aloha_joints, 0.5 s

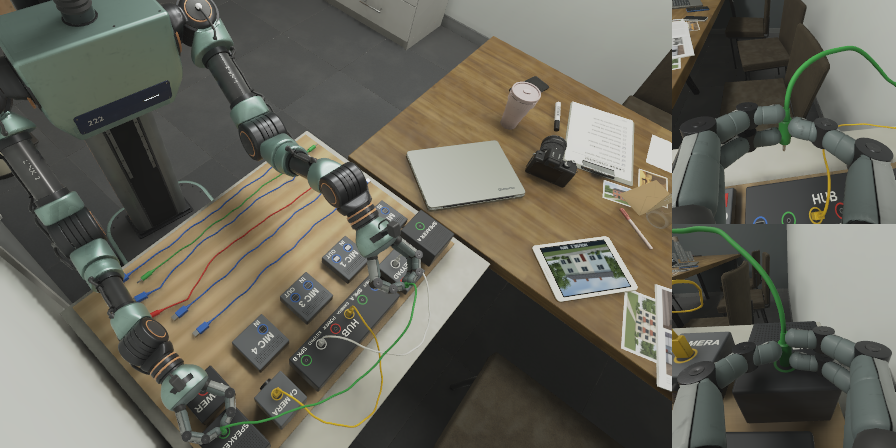R joints 38 -1 59 27 -18 62, 835 -195 92, 98 15 -16, 15 -99 1, 4, tips 0 -11 130, 12 9 131, -12 12 131. L joints 59 -2 60 -3 -54 91, 863 221 240, 90 0 -43, 0 -100 0, 4, tips 0 12 130, 12 -7 131, -12 -9 131. Torso joints 558. Base. Camera 1004 -155 1006, -37 39 -84, 63 77 8
[1.026, -0.036, 1.039, -0.049, -0.941, 1.593, 0.03, 0.000, 0.012, 0.130, 0.012, -0.007, 0.131, -0.012, -0.009, 0.131, 0.658, -0.013, 1.029, 0.473, -0.312, 1.076, 0.03, 0.000, -0.011, 0.130, 0.012, 0.009, 0.131, -0.012, 0.012, 0.131, 0.558, 0.000, 0.000, 0.000]

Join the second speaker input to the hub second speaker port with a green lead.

[1.027, -0.036, 1.042, -0.049, -0.944, 1.593, 0.00, 0.000, 0.002, 0.124, 0.012, 0.001, 0.127, -0.012, 0.000, 0.126, 0.651, -0.013, 1.036, 0.511, -0.305, 1.039, 0.00, 0.000, 0.002, 0.120, 0.012, -0.001, 0.124, -0.012, 0.000, 0.124, 0.558, 0.000, 0.000, 0.000]
